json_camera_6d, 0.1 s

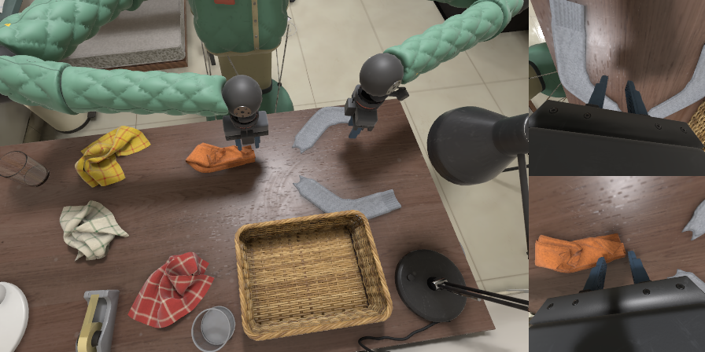R -47 -91 772, 1 39 92, 99 -14 5, 39. L 256 -137 771, 1 39 92, -9 92 -39, 32. Base. Camera 740, -1 -40 -92
{"right": {"position": [-0.047, -0.091, 0.772], "rotation": [-0.152, -0.908, 0.391, 0.988, -0.143, 0.052], "gripper": 0.039}, "left": {"position": [0.256, -0.137, 0.771], "rotation": [0.996, 0.073, -0.047, -0.085, 0.916, -0.392], "gripper": 0.032}, "base": [0.000, 0.000, 0.000]}

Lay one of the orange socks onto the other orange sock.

{"right": {"position": [-0.043, -0.087, 0.792], "rotation": [-0.178, -0.904, 0.389, 0.984, -0.166, 0.063], "gripper": 0.036}, "left": {"position": [0.256, -0.137, 0.771], "rotation": [0.996, 0.073, -0.048, -0.085, 0.916, -0.392], "gripper": 0.032}, "base": [0.000, 0.000, 0.000]}
